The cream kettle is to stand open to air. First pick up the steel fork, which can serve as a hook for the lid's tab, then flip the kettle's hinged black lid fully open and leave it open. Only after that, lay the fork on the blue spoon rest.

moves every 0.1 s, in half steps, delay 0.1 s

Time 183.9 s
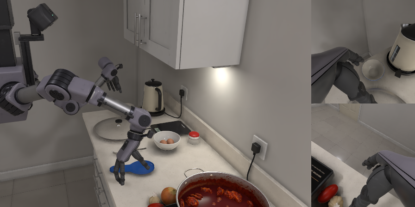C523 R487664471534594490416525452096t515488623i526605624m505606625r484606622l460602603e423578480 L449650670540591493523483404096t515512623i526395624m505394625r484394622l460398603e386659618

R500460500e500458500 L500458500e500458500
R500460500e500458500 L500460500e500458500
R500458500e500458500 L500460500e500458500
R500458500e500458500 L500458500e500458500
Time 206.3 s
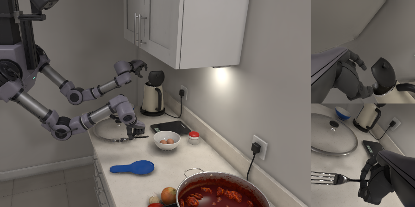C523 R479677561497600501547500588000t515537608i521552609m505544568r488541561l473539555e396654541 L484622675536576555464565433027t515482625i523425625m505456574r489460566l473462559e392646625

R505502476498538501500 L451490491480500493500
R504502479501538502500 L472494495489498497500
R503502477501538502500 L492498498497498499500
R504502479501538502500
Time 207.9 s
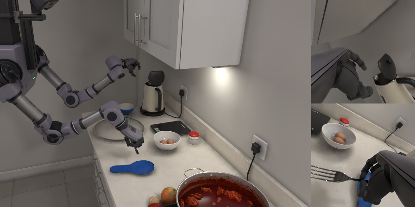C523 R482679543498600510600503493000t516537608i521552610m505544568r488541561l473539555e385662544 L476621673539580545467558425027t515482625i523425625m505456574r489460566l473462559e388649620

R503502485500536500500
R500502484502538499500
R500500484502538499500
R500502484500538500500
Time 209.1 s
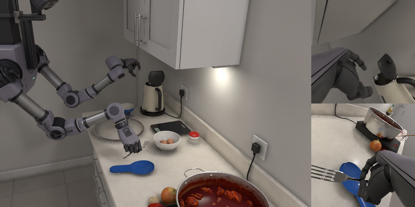C523 R482680533509599511557504418000t516537608i521552610m505544568r488541561l473539555e387660550 L476621673539580546467558425027t515482625i523425625m505456574r489460566l473462559e388649620

R495502491502538499500
R495500491502536499500
R495500491500538500500
R493504492500538500500
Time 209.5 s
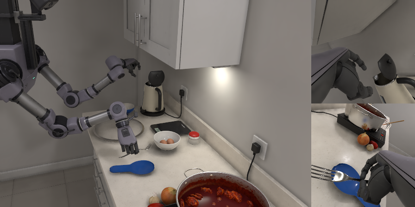C523 R481680531513599509531505405000t516537608i521552610m505544568r488541561l473539555e389658551 L476621673539580546467558425027t515482625i523425625m505456574r489460566l473462559e388649620

R493504492501538497500
R492506493501538497500
R493508495500538500500
R493512495500536500500
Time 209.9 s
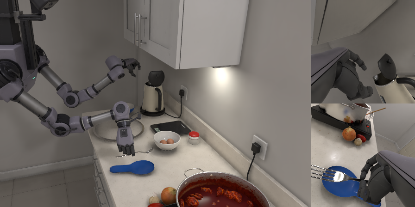C523 R479682530516599506506505400000t516537608i521552610m505544568r488541561l473539555e391656552 L476621673539580546467558425027t515482625i523425625m505456574r489460566l473462559e388649620

R493512495501536497500
R491516496501538497500
R492516498502536499500
R492514498500532500500
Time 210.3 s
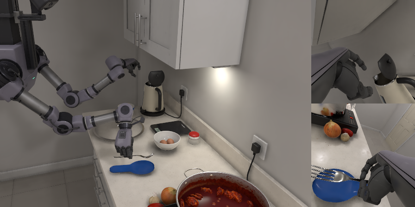C523 R478685529518598501478505403000t516537608i521552610m505544568r488541561l473539555e394654552 L476621673539580546467558425027t515482625i523425625m505456574r489460566l473462559e388649620

R495510499500524500500
R497506499500514500500
Rt501505497i500497498
hold
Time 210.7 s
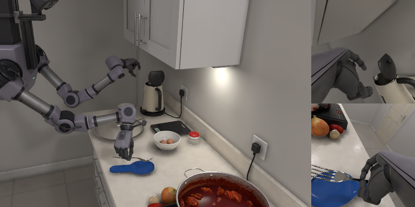C523 R477687528519598498464505407000t516537608i521552610m505544568r488541561l473539555e397651551 L476621673539580546467558425027t515482625i523425625m505456574r489460566l473462559e388649620

hold
R500510500500496500500
R500524500500490500500
R498536501500486500500
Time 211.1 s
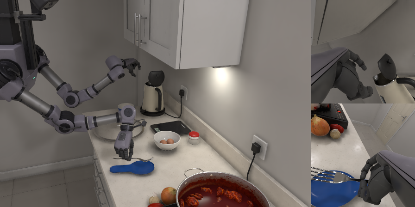C523 R477688529518598499466505406000t516537608i521552609m505544568r488541561l473539555e396652551 L476621673539580545467558425027t515482625i523425625m505456574r489460566l473462559e388649620

R498542501500486500500
R501538502501488497500
R501532502501492497500
R500526500500496500500
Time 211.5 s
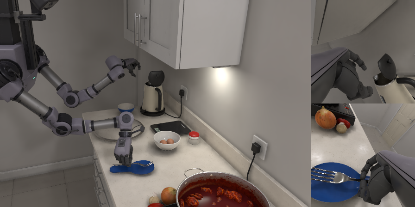C523 R477696529519598501475506403000t515537608i521552609m505544568r488541561l473539555e393655551 L476621673539580545467558425027t515482625i523425625m505456574r489460566l473462559e388649620

R500522500
R500516500
R500512500
R498510501
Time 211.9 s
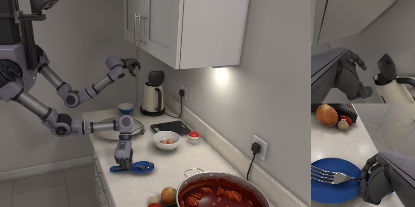C523 R477700529519598501476505403000t516538607i521553609m505544568r488541561l473539555e392655551 L476621673539580545467558425027t515482625i523425625m505456574r489460566l473462559e388649620

Rt501503499i500497499
Rt500501500i500499500
Rt500499500i500501500
hold
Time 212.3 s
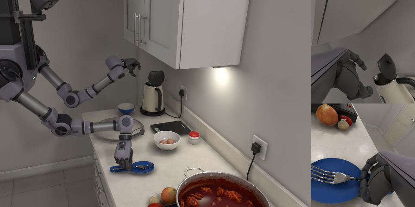C523 R477700529519598501476505403000t515538607i521553609m505544568r488541561l473539555e392655551 L476621673539580545467558425027t515482625i523425625m505456574r489460566l473462559e388649620

Rt500499500i500501500
Rt500498501i500502501
Rt500496501i500504501
Rt500492501i501510501m500500502r500500502l500500501
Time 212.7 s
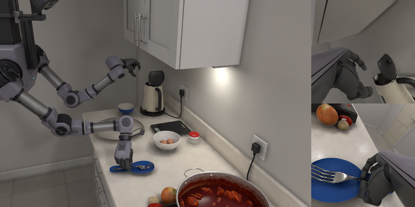C523 R477700529519598501476505403000t515536607i522555609m505544568r488541561l473539555e392655551 L476621673539580545467558425027t515482625i523425625m505456574r489460566l473462559e388649620

Rt500487502i501515501m500500504r500499503l500499503
Rt500483502i502518500m500500505r500499504l500499504
Rt500482502i502519500
Rt500483502i502516501m500500502r500500502l500500502
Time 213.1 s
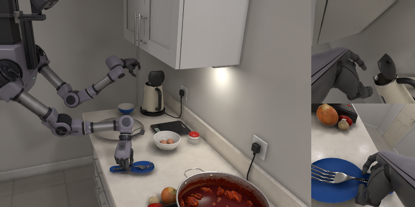C523 R477700529519598501476505403016t517525607i523567607m505544572r489540564l473538558e392655551 L476621673539580545467558425027t515482625i523425625m505456574r489460566l473462559e388649621

R496510500t499487500m500500501
Rt498499500i500504502m500500501r500500501
Rt499508499i499493500m500500499r500500499
Rt499512498i499489499m500500497r500500497l500500497
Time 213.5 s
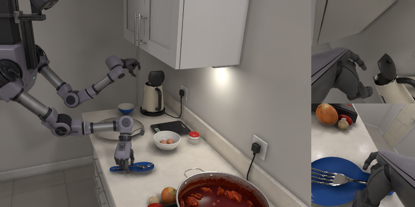C523 R477701529519598501476506403033t517514609i524580609m505544574r489540566l473538559e392656550 L476621673539580545467558425027t515482625i523425625m505456574r489460566l473462559e388649620

Rt499511499i499489498
Rm500500497r500500497
Rt500503500i500497499
R501498502t500497501i500502501m500500501r500500501l500500501
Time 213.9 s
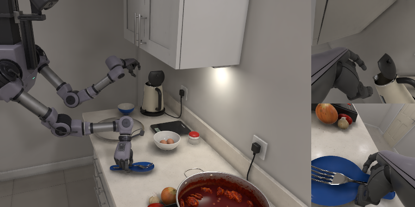C523 R477701529519598501476506403015t516526607i523569607m505544570r489540562l473538556e392656550 L476621673539580545467558425027t515482625i523425625m505456574r489460566l473462559e388649620

R500496500t500491501i501507502m500500503r500500503l500500503
R501494497t500490501i501508502m500500504r500500504
R500494496m500500503
R500494493l500500501
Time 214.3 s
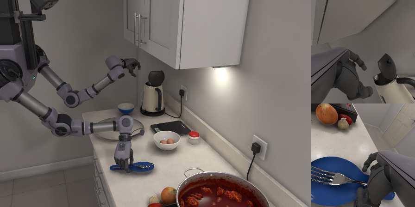C523 R477700528519598501476506403029t516517608i524576610m505544574r489540565l473538559e392656550 L476621673539580545467558425027t515482625i523425625m505456574r489460566l473462559e388649620

R499490491
R499484491
R500478493t500498501i500501501
R501470497
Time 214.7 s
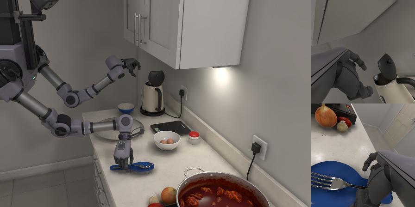C523 R477698527519598501476506403030t516516609i524577610m505544574r489540566l473538560e392656550 L476621673539580545467558425027t515482625i523425625m505456574r489460566l473462559e388649620

R501456497501500497500t500497504i500503504
R498438497500500493500
R494424494499500487500t500498503i500502503
R491418492501500481500t500498503i500502503
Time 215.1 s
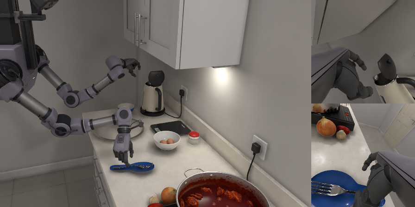C523 R476686526523597501476507403035t516513612i524580614m505544574r489540566l473538560e392656550 L476621673539580545467558425027t515482625i523425625m505456574r489460566l473462559e388649621

R491422492501500481500t500497503i500503503
R492432491499500482500t500497503i500502503
R495454496500500488500
R499478498501500495500i500500501
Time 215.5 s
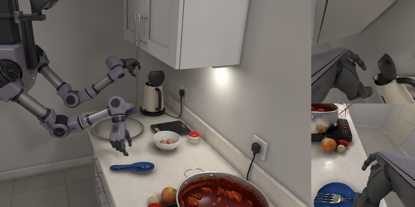C523 R475670524537593502477511403039t515509616i524583617m505544574r489540566l473538560e389657551 L476621673539580545467558425027t515482625i523425625m505456574r489460566l473462559e388649620

hold
R500500500
hold
hold
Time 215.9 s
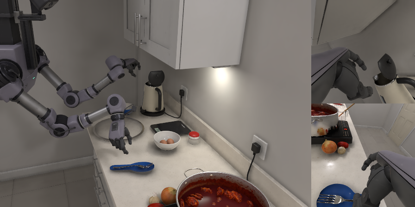C523 R475669524537593502478511403040t515509616i524583618m505544574r489540566l473538560e390657551 L476621673539580545467558425027t515482625i523425625m505456574r489460566l473462559e388649620

hold
hold
hold
hold
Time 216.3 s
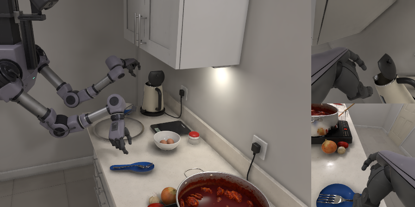C523 R475669524537593502478511403040t515509616i524583618m505544574r489540566l473538560e390657551 L476621673539580545467558425027t515482625i523425625m505456574r489460566l473462559e388649620

hold
hold
hold
hold
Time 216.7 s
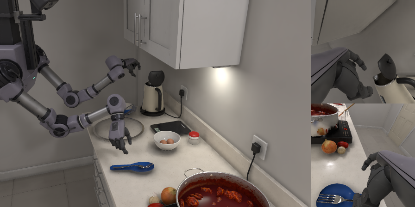C523 R475669524537593502478511403040t515509616i524583618m505544574r489540566l473538560e390657551 L476621673539580545467558425027t515482625i523425625m505456574r489460566l473462559e388649620

hold
hold
hold
hold
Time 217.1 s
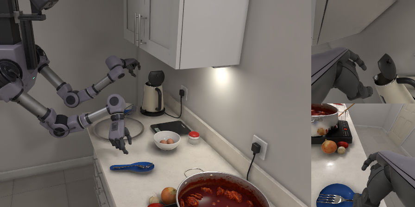C523 R475669524537593502478511403040t515509616i524583618m505544574r489540566l473538560e390657551 L476621673539580545467558425027t515482625i523425625m505456574r489460566l473462559e388649620

done
